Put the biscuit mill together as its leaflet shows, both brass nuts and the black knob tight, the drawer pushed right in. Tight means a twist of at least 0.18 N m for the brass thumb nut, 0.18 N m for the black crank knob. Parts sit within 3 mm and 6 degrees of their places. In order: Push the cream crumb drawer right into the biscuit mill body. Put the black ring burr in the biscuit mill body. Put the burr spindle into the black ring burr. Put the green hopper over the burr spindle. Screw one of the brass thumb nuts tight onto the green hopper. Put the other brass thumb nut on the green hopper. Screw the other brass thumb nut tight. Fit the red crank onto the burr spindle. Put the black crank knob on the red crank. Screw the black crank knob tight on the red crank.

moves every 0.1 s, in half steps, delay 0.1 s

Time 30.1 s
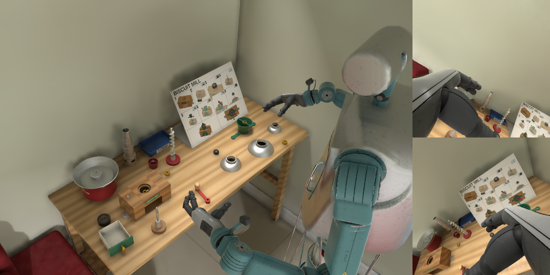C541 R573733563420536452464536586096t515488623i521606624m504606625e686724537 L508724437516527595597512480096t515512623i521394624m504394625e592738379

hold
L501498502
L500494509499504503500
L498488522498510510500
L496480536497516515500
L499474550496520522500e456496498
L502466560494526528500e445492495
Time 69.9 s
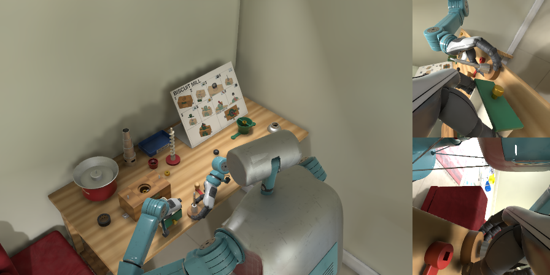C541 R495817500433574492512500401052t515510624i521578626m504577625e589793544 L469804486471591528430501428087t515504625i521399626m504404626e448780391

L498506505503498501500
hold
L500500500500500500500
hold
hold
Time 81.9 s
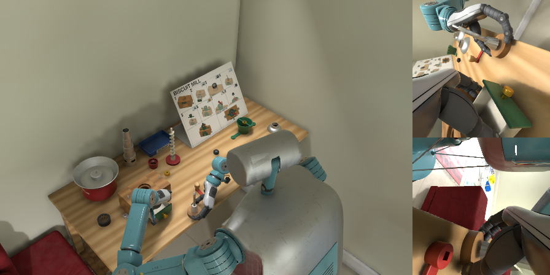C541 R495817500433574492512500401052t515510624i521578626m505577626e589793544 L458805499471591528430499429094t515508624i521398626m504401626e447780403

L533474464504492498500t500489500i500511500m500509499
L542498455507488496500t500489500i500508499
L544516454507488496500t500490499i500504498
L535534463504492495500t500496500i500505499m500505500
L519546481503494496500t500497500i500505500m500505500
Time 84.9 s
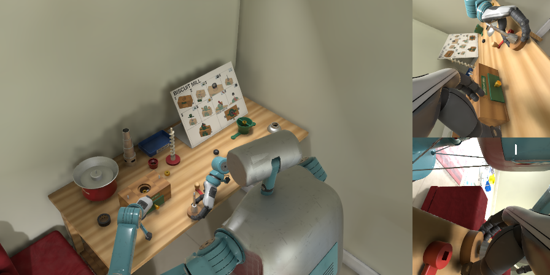C541 R495817499433574492512500401052t516510624i521577626m505576626e588794544 L439791476471592528464516408064t515492624i521414625m504414625e448768372

R475502486 L384480511503472492500
R469502485 L388486523502476495500
R466502482 L404492528501482497500
R465502480 L424496527500488500500
R465502480 L446500522500494500500
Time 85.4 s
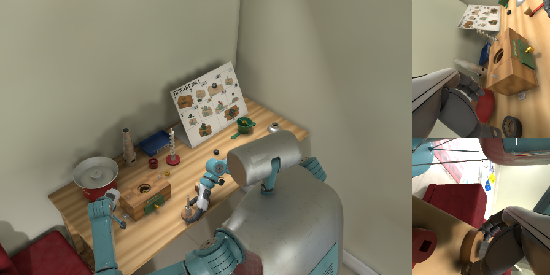C541 R488817496433574492512500401052t516510624i521577626m505576626e582794542 L414788480472593524482519404064t515492624i521414625m504414625e445769381

R465502480 L466502513
R465502480 L484502508
R465502480 L495500503
R465502480
R465502480 L500500500500498500500
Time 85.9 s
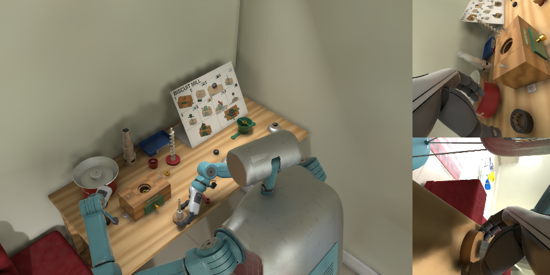C541 R480817491433574492512500401052t516510624i521577626m505576626e573794539 L408788483471593523483519403064t515492624i521414625m504414625e444770388

R465502480
R465502480
R465502480
R466502479
R466502479
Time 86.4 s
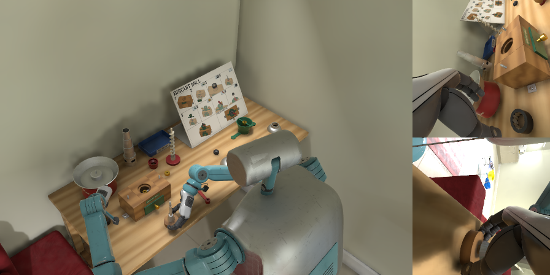C541 R471817487433574492512500401052t516510624i521577626m505576626e565794535 L408788483471593523484519403064t515492624i521414625m504414625e444770388

R466502479
R465502480
R466502482
R471502484
R477502487
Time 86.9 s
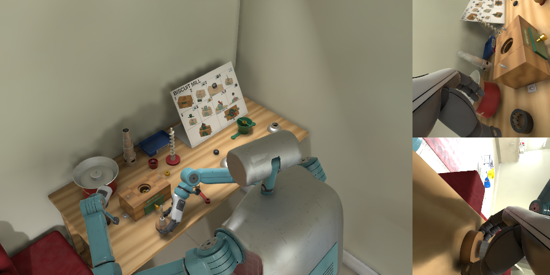C541 R463817482433574492512500401052t516510624i521577626m505576626e557792530 L408788483471593523484519403064t515492624i521414625m504414625e444770388

R484502491
R487502493
hold
hold
hold
Rt501507499i499495499m500497499 L493508504497496495500
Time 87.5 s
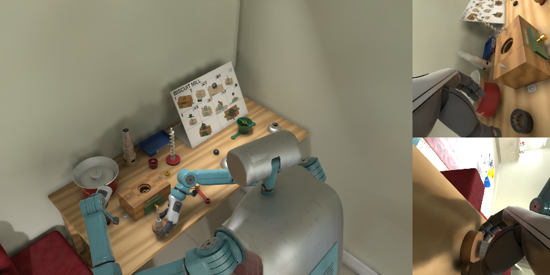C541 R461817481433574492512500401052t516510624i521577626m505576626e554791528 L408788483471593523484519403064t515492624i521414625m504414625e444770388

Rt499500500i500499500m500499500 L489518508493492488500
Rt500499500i500501500m500501500 L482530514489484479500
R497500499t500499500i500502500m500502500 L478542518482478471500
Rt500499500i500503500m500503500 L475548518481476467500
R500498500t500498500i500504500m500503500 L479548516481478469500
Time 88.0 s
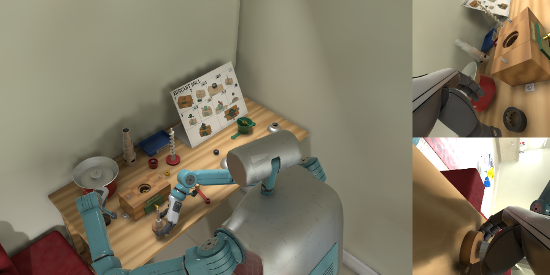C541 R461817481433574492512500401056t516507624i521579626m505578625e554791528 L405795486486598510499510401064t515492624i521414625m504414625e443770399

R507490501t500493500i500512500m500511500 L484538513486482478500
R517480502t500491500i500514500m500513500 L489528510491488487500
R525470505t499495500i500509500 L495514503495494494500
R531464508t499500500
R540458520499500498500 L500500500
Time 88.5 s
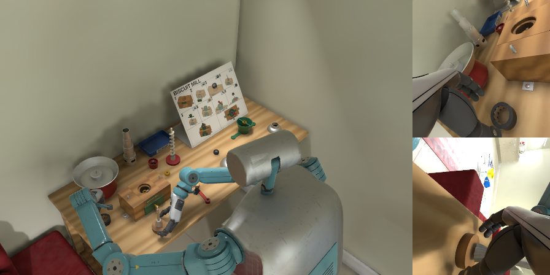C541 R465812481433574492512500401077t515499624i521593626m505591625e557791532 L402803488501600500512500401064t515492624i521414625m504414625e443769407

R545456535498504496500t500498500i500503500m499504500
R549458555496510493500t500491500i500509500m499510500
R550458573497514490500t500488499i500511499m500513500
R553462587494522485500i500508499
R553466596492532481500
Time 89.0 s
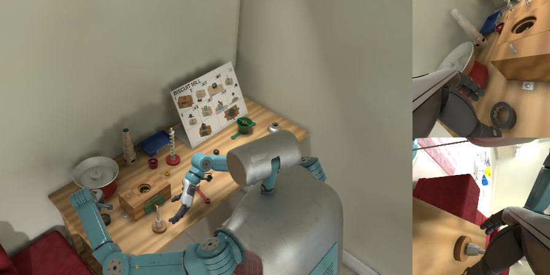C541 R476802492436576495505498400094t515492624i521602625m504601626e565788540 L402803488500600500512500401064t515492624i521414625m504414625e443769407

R554470603493538479500e565470550
R553472605493542479500
R553474605494546480500
R555478604495550482500
R555480604496552484500
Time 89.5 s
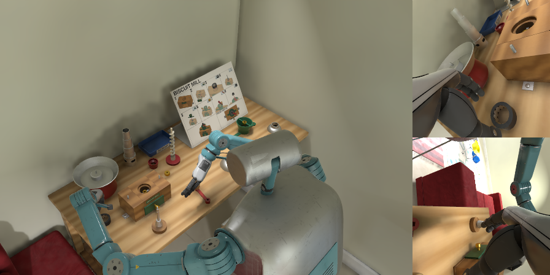C541 R492794520451587510469493405096t515489623i521605624m504605626e583781552 L402803488500600500512500401064t515492624i521414625m504414625e443769407

R555482604496554488500
R556484606498554492500
R556486606497552495500
R556488606497550499500
R557488608499548503500
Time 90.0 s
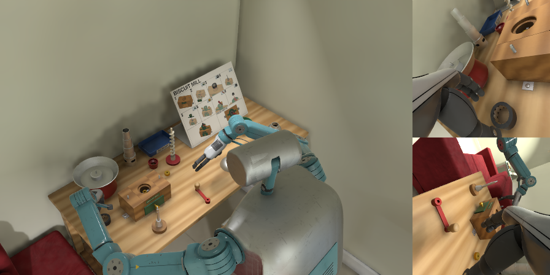C541 R508790548469591526428495431096t515489623i521605624m504605626e603774557 L402803488500600500512500401064t515492624i521414625m504414625e443769407

R557490608500544504500
R557492608500538504500
R557494608498532505500
R555494604498524505500
R550496591500516504500
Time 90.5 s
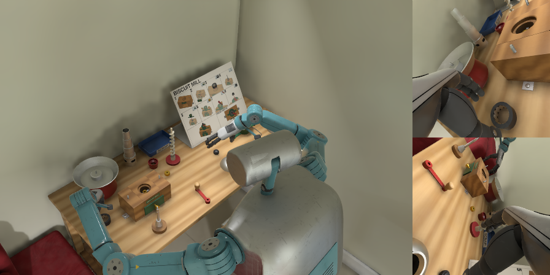C541 R525787579477591535407490464096t515489623i521605624m504605626e623767555 L402803488500600500512500401064t515492624i521414625m504414625e443769407

R542498575501510502500
R528498553501506502500
R518500534
R508500516
hold
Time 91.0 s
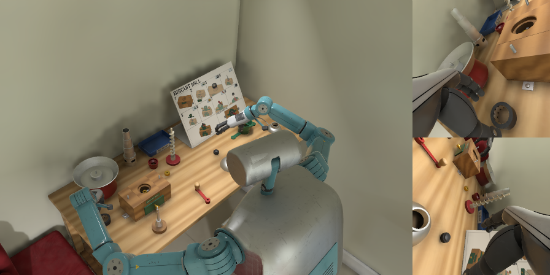C541 R533787594477590536405488471096t515489623i521605624m504605626e626765554 L402803488500600500512500401064t515492624i521414625m504414625e443769407

hold
hold
L503506501
L504516503
L506532503
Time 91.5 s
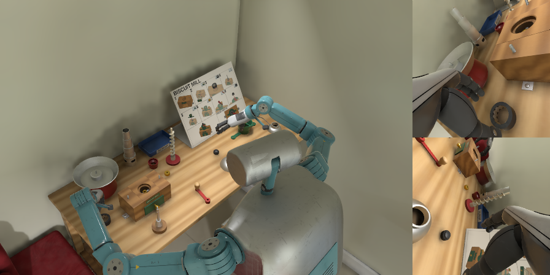C541 R534786595477590537405488471096t515489623i521605624m504605626e626765554 L403804488500600500512500401064t515492624i521414625m504414625e443770407

L508542503
L508544503
L506540503
L504530503
L502518499
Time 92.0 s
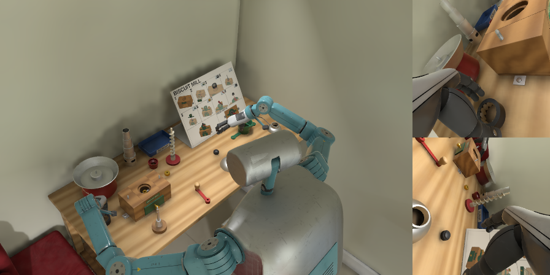C541 R534787595477590537405488471096t515489623i521605624m504605626e626765554 L404814489500600500512500401064t515492624i521414625m504414625e445775406

hold
L500502500
hold
Lt500495500i500505500m500505500
hold
Li500505500m500505500
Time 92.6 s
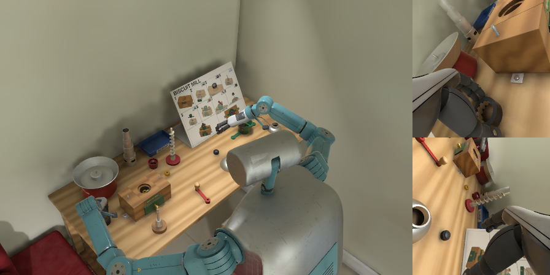C541 R534786595477590537405488471096t515489623i521605624m504605626e626765554 L404815488500600500512500401059t515490625i521417625m504416625e445775406

Lt500496500i500505500m500505500
Lt500496500i500505500m500505500
Lt500496500i500505500m500505500
Lt500496500i500505500m500505500
Lt500498500i500501500m500501500
Lt500494499i500503499m500501499
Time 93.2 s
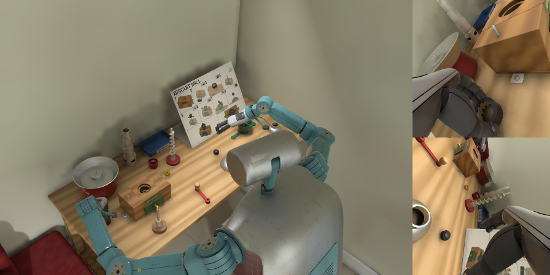C541 R534786595477590537405488471096t515489623i521605624m504605626e626765554 L404815488500600500512500401047t515485624i521424625m504423625e445775406

Lt500490499i500505499m500502499
L500496500t500489499i500506499
L500488500t501489498i500507499m500504499
L500472500i500508499m501505499
L500454500
L500450500
L500458500
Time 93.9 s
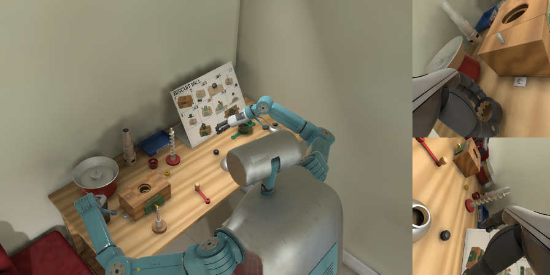C541 R534786595477590537405488471096t515489623i521605624m504605626e626765554 L404809488500600500512500401046t515485624i522424625m504424625e444772406

L500472500
hold
hold
hold
L501490502
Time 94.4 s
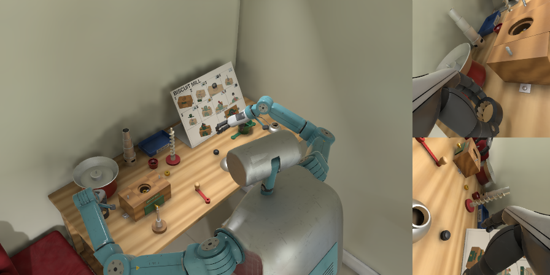C541 R534787595477590537405488471096t515489623i521605624m504605626e626765554 L404804488500600500512500401046t515485624i522424625m504424625e443771406

L504476503
L510456506e493478499
L515440508
L525422516501500502500
L536414526
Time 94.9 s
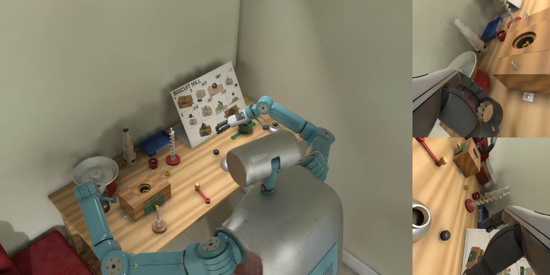C541 R534786595477590537405488471096t515489623i521605624m504605626e626765554 L407794490500600500512500401046t515485624i522425625m504424625e442767407

L550416535
L561426543
L574444549500500500500
L580464553
L581488555
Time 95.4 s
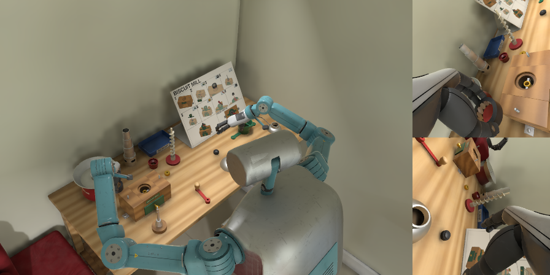C541 R534787595477590537405488471096t515489623i521605624m504605626e626765554 L422775500499600500512500401046t515485624i522425625m504424625e441760414

L579510556
L572534550
L560550541503500501500
R500500500 L542554528
L527550517e508522503
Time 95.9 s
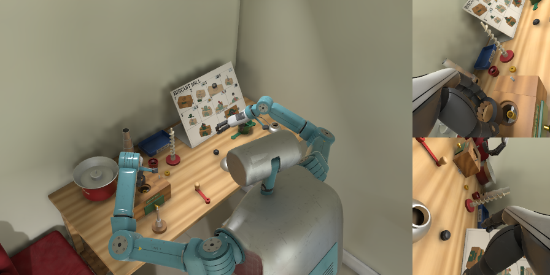C541 R534787595477590537405488471096t515489623i521605624m504605626e626765554 L441782513499600501512501401046t516485624i522425625m504424625e444764423

L515538510
L505524504
L500510500t502489499i499507499m500504499
L499502498
hold
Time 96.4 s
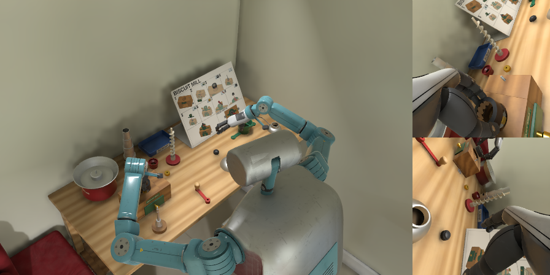C541 R534787595477590537405488471096t515489623i521605624m504605626e626765554 L443789514499600501512501401046t516485624i522424625m504424625e446769423

hold
L500502500498500501500
L500504500
L501506502
L500510500
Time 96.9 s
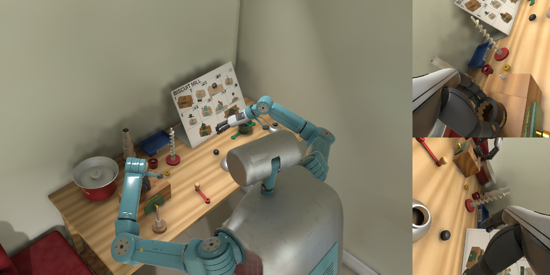C541 R534787595477590537405488471096t515489623i521605624m504605626e626765554 L443790514498600501512501401046t517485624i521424625m504424625e446769423

L500512500t499489499
L500514500
L500514500
L500512500
L500508500
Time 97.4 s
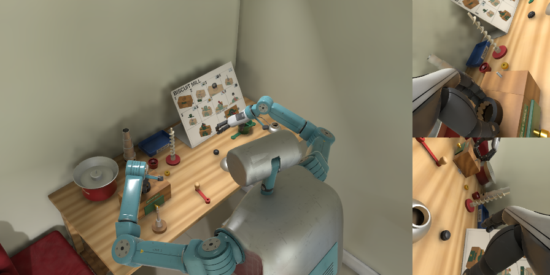C541 R534787595477590537405488471096t515489623i521605624m504605626e626765554 L443794514498600501512501401046t516485624i521424625m504424625e446771423

L500508500
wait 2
Lt500492499i500505499m500503499
Lt500497500i500502500m500501500
Lt500501500i500499500m500499500
Lt500502500i500499500m500499500
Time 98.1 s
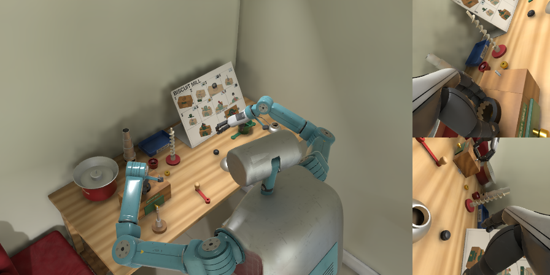C541 R534787595477590537405488471096t515489623i521605624m504605626e626765554 L443795514498600500512501401046t516485624i521424625m504424625e446771422

Lt500502500i500498500m500498500
Lt500503500i500498500m500498500
Lt500506500i500494500m500494500
Lt500507500
hold
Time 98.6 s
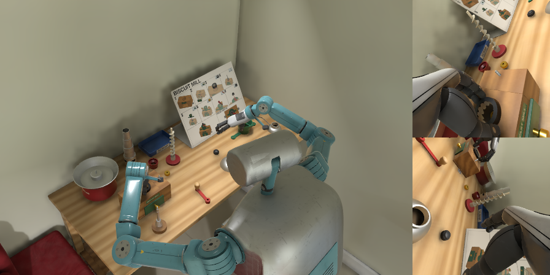C541 R534787595477590537405488471096t515489623i521605624m504605626e626765554 L443795514498600500512501401056t516489624i522419625m504418625e446771422

Lt500504500
Lt499502500
hold
L500498500t499500500
L501488497
L503474494500502500500t500498500
L509456484500510500500t500497500
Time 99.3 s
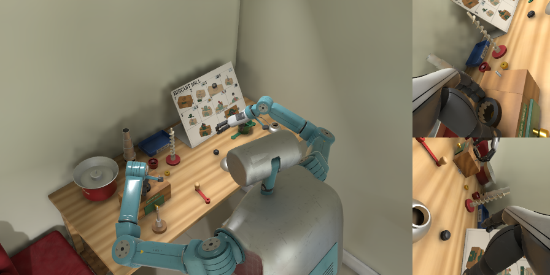C541 R534787595477590537405488471096t515489623i521605624m504605626e626765554 L444793514498600500512501401063t515494624i522417625m504416625e446771422

L515440472501518502500i500503500m500503500
L525434448501528502500t500493500i500509500m500508500
L533436430501538502500t500488500i500512500m500512500
L541456415500544500500t500488500i500511500m500512500
L546478408498546496500t500489500i500505500m500505500
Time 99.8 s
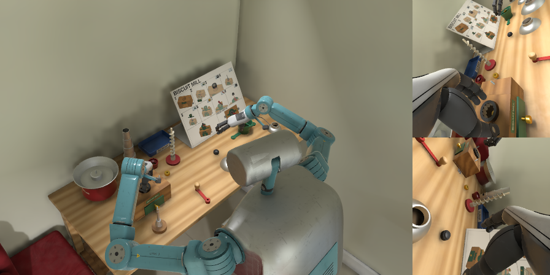C541 R534787595477590537405488471096t515489623i521605624m504605626e626765554 L450778502497600502488502401043t515484625i522426625m504425625e443766416

L543498414495540496500t500497500i500503500m500503500
L534510428494530497500t500497500
L525516448495518496500i499503500m500502500
L515516469496510497500t501494499i499505499m500503499
L508512485t500499500i499500500m500501500
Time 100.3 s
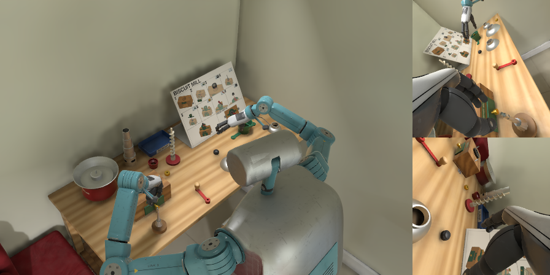C541 R534787595477590536405488471096t515489623i521605624m504605626e626765554 L458779483500600500462500407031t515477625i521432625m504431625e442767402

Li500498500m500499500
hold
Lm500499500
hold
L503504501
L504512500
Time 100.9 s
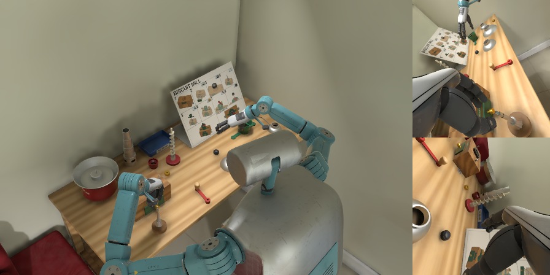C541 R534787595477590537405488471096t515489623i521605624m504605626e626765554 L459780482500600499461499408030t515476624i521431625m504430625e442768400

L506526499502500499500
L508544498
L508558498
L504566500
L502564499
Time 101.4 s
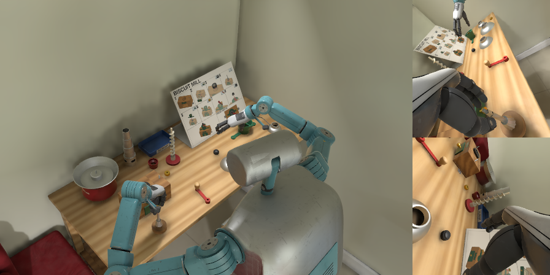C541 R534787595477590537405488471096t515489623i521605624m504605626e626765554 L461790482500600500461500408030t515476624i521431625m504430625e444772397

L500558500e509516482
L500544500
L500528500
L500514500
L500506500
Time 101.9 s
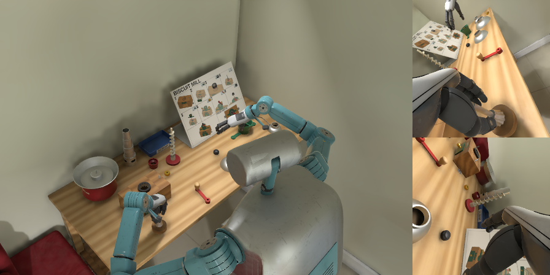C541 R534787595477590537405488471096t515489623i521605624m504605626e626765554 L461802482500600500461500408030t515476624i521431625m504430625e446776393

hold
hold
L500498500t500494500i500504500m500505500
hold
Li500504500m500505500
Lt500495500i500505500m500505500
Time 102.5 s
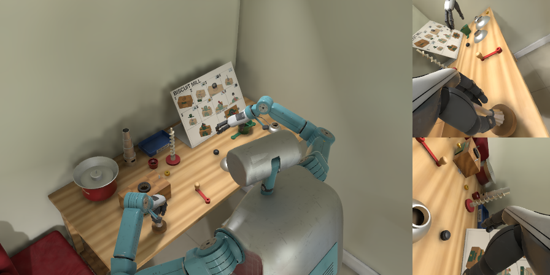C541 R534787595477590537405488471096t515489623i521605624m504605626e626765554 L461802482500600500461500408023t515472625i521433625m504434625e446777393

Lt500496500m500505500
Lt500495500i500505500m500505500
Lt500495500i500505500m500505500
Lt500495500i500505500m500505500
Lt500495500i500505500m500505500
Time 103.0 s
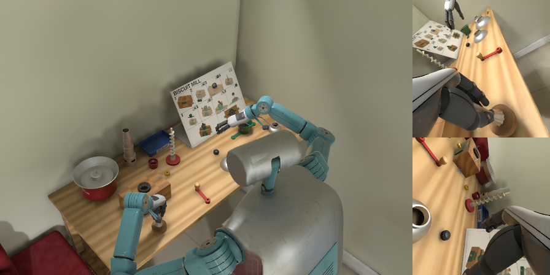C541 R534787595477590537405488471096t515489623i521605624m504605626e626765554 L461802482500600500461500408008t515465625i521441625m504442625e446777393

Lt500495500i500505500m500505500
Lt500500499i500505500m500501500
Lt500497499i500501499m500501499
Lt500492497i500503498m500502498
Lm500502499
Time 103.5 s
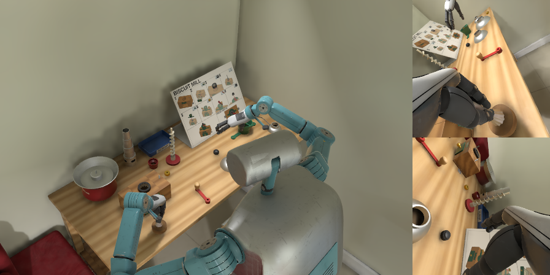C541 R534787595477590537405488471096t515489623i521605624m504605626e626765554 L461802482500600500461500408003t515463625i521445625m504445625e446777393

L500496500t500494498i500502499
L500490500
L500474500
L500454500m501503499
L500448500
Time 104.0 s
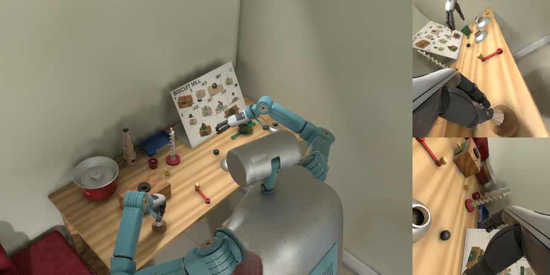C541 R534787595477590537405488471096t515489623i521605624m504605626e626765554 L461800482500600500461500408002t515461624i521445625m504445626e445776393

L500458500i500503499
L500474500t500494498m500504498
L500488500i499504499
hold
hold
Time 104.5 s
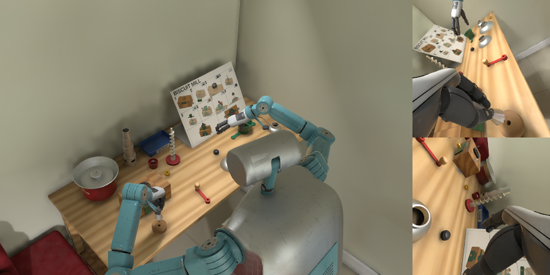C541 R534787595477590537405488471096t515489623i521605624m504605626e626765554 L461791481500600500461500408001t515461624i521445625m504445626e444772396

L497488504
L494474510
L488456520502500499500
L482440530504500498500
L472428546504500500500
